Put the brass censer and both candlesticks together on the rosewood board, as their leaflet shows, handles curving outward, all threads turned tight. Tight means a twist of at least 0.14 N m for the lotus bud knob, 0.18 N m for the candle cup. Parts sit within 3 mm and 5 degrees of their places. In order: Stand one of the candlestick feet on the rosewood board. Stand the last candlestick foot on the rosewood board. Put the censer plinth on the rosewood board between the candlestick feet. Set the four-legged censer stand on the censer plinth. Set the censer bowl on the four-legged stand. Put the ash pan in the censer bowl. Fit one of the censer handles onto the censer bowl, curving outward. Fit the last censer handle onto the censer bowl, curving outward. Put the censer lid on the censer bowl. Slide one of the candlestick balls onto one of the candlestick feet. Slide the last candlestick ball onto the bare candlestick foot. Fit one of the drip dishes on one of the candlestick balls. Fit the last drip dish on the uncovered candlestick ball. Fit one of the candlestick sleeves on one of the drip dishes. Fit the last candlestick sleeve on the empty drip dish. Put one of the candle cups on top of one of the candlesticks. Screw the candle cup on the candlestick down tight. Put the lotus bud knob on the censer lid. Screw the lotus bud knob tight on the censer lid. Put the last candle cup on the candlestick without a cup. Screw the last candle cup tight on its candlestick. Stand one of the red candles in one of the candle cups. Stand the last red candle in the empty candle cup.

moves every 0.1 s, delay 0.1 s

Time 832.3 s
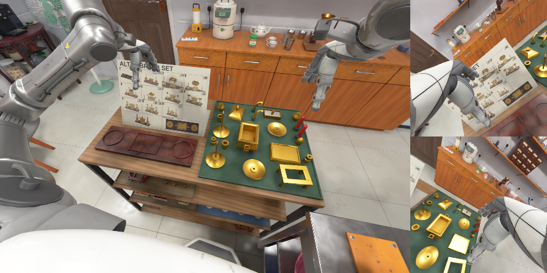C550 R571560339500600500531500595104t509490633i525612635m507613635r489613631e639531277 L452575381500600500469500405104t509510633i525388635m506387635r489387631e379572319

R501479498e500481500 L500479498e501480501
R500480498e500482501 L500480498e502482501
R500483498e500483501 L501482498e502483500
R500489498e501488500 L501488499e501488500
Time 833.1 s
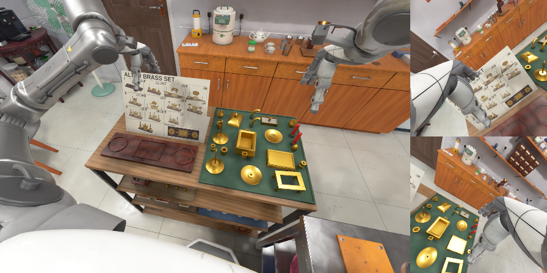C550 R571562339500600500531500595104t509490633i525612635m507613635r489613631e639530276 L452576381500600500469500405104t509510633i525388635m506387635r489387631e378572318

hold
B500503501
L500499498 B499512503
B498524506
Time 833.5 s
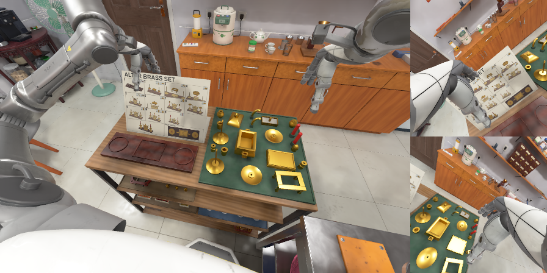C550 R571562339500600500531500595104t509490633i525612635m507613635r489613631e639530276 L452576381500600500469500405104t509510633i525388635m506387635r489387631e378572319

B498537509
B497547512
B496555513
B495560515
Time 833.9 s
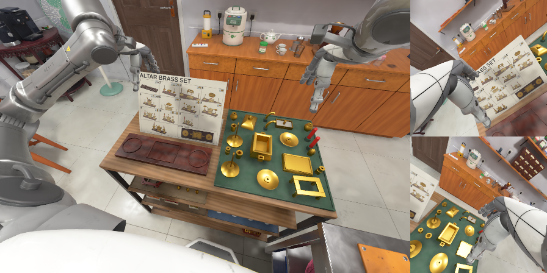C550 R570562339500600500531500595104t509490633i525612635m507613635r489613631e641530275 L452576381500600500470500405104t509510633i525388635m506387635r489387631e381572318

B495561515
B496559515
B496555514
B497548512
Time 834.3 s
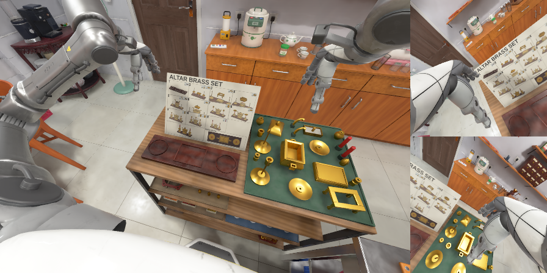C550 R571562339500600500531500595104t509490633i525612635m507613635r489613631e643530275 L452576381500600500469500405104t509510633i525388635m506387635r489387631e382572318

B497538510
B498526507
B499513503
hold
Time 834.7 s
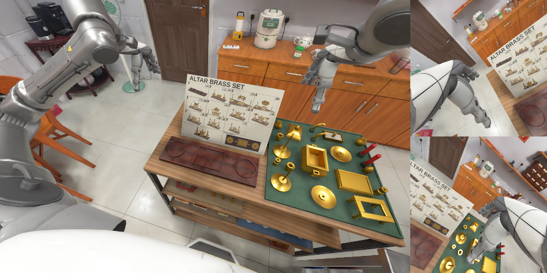C550 R572562339501600500531500595104t509490633i525612635m507613635r489613631e642530275 L453577380501600500469500405104t509510633i525388635m506387635r489387631e381571318

hold
hold
hold
hold
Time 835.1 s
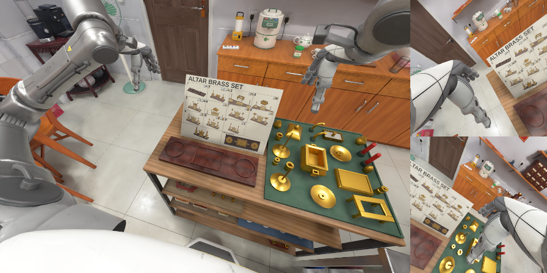C550 R571562339500600500531500595104t509490633i525612635m507613635r489613631e638530276 L452576381500600500469500405104t509510633i525388635m506387635r489387631e377572319

hold
hold
hold
hold
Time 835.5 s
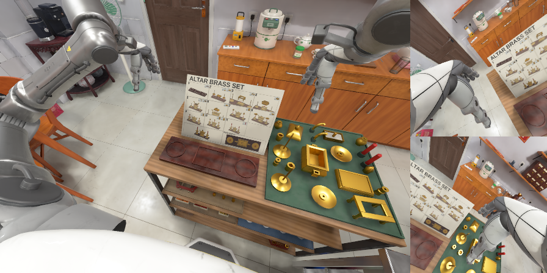C550 R571562339500600500531500595104t509490633i525612635m507613635r489613631e639530276 L452576381500600500469500405104t509510633i525388635m506387635r489387631e378572318

L500502498499502499500
L497509498498505498500e501512496
L494518498496509496500e500521491
L491526497495513494500e498529484
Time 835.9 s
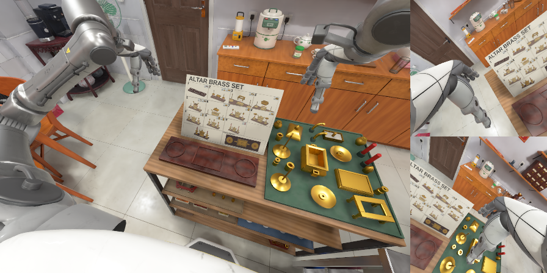C550 R571562339500600500531500595104t509490633i525612635m507613635r489613631e639530276 L452579381502600497465498407104t509510633i525388635m506387635r489387631e378574317

L486532495496515491500e497535476
L480536494497516488500e496540468
L473538492500515486500e495542460
L465539491503512485500e495540454
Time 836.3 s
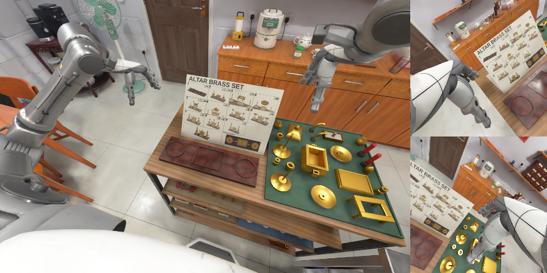C550 R571562339500600500531500595104t509490633i525612635m507613635r489613631e639530276 L445593379515598490444500417104t509510633i525388635m506387635r489387631e376588306

L457538489506509485500
L452535487509505486500
L450531486511501488500e497525447
L451526485511498491500e497517451
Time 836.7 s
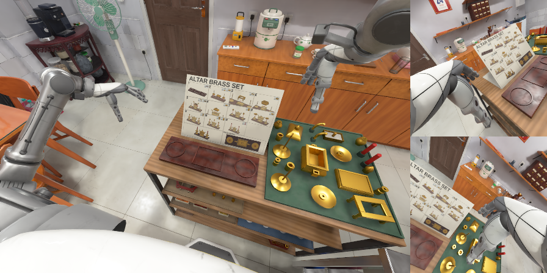C550 R571562339500600500531500595104t509490633i525612635m507613635r489613631e639530276 L427609375536593498438522425104t509510633i525388635m506387635r489387631e374604284

L457520485509496494500e498511460
L467514488507496497500e499507471
L480508492504497499500e499503484
L492503496
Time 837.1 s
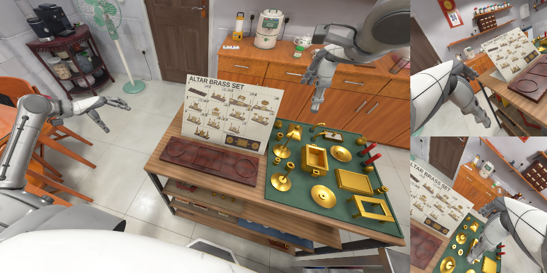C550 R571562339500600500531500595104t509490633i525612635m507613635r489613631e640530277 L411617371544589512444537426104t509510633i525388635m506387635r489387631e373610266

L499500498500500500500
hold
L501498499
hold
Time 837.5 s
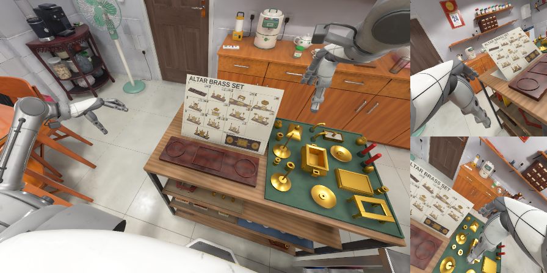C550 R571562339500600500531500595104t509490633i525612635m507613635r489613631e639530276 L409617370544589512445538426104t509510633i525388635m506387635r489387631e373610264

hold
L501498498
L502497498
hold
hold
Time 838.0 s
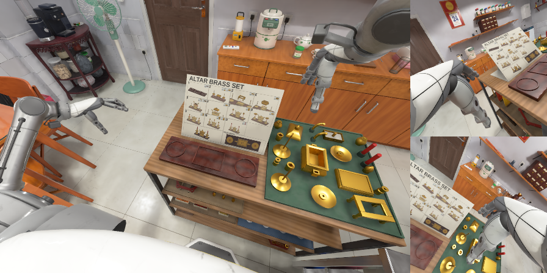C550 R571562339500600500531500595104t509490633i525612635m507613635r489613631e639530276 L410617370544589512445538426104t509510633i525388635m506387635r489387631e373610264

L500499498
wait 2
Rr500495501
Rr499471498
Ri501500500r499437474
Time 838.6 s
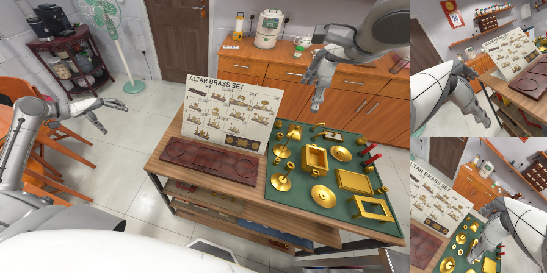C550 R571562339500600500531500595104t509490633i525612635m507613635r489610632e639530277 L410617370544589512445538426104t509510633i525388635m506387635r489387631e373610264

Rr501439447
Rr505467447
Rr502494469
Rr499498491
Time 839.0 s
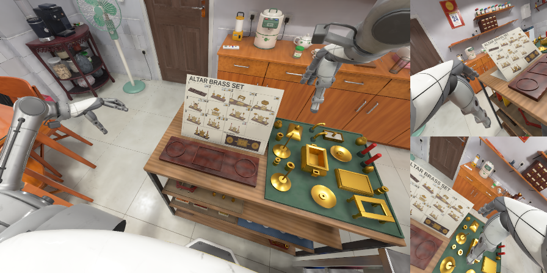C550 R571562339500600500531500595104t509490633i526612635m507613635r489544579e639530277 L410617370544589512445538426104t509510633i525388635m506387635r489387631e373610264

Rr500499495
hold
R499501497500500502500
R495504493498500505500e502502498
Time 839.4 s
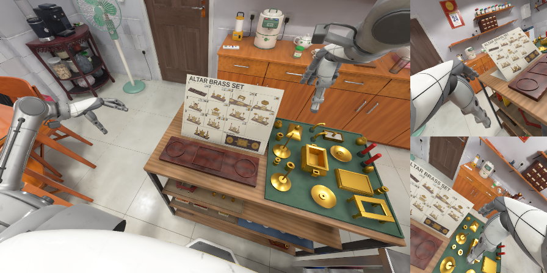C550 R571562339500600500531500595104t509490633i526612635m507613635r489544572e639530277 L410617370544589512445537426104t509510633i525388635m506387635r489387631e373610264

R491507489496501509500e505503495
R487509485495501514500e505505493
R483510481493502519500e508510490
R478510476491504523500e509510488
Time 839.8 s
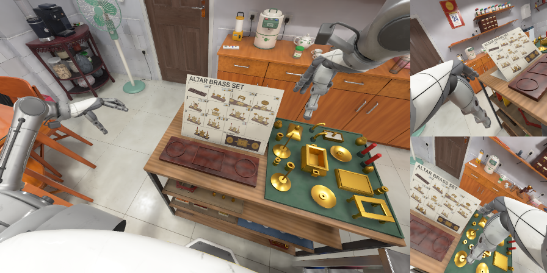C550 R565565334484599494531511594104t509490633i526612635m507613635r489544571e641532275 L410617370544589512445538426104t509510633i525388635m506387635r489387631e373610264

R474508471488507528500e511510484
R471503467484509532500e512510481
R470495465480512536500e512511479
R469486466477516540500e513514476
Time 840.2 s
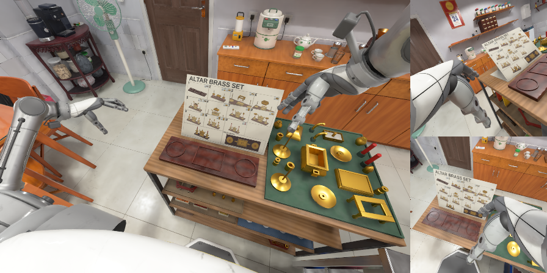C550 R552567322445581480530541586104t509490633i526612635m506613635r489544571e645535268 L410617370544589512445538426104t509510633i525388635m506387635r489387631e373610264

R471477471472521542500e513513475
R476467478468524544500e513511472
R484457489464528546500e512510470
R495450503460531548500e510512470
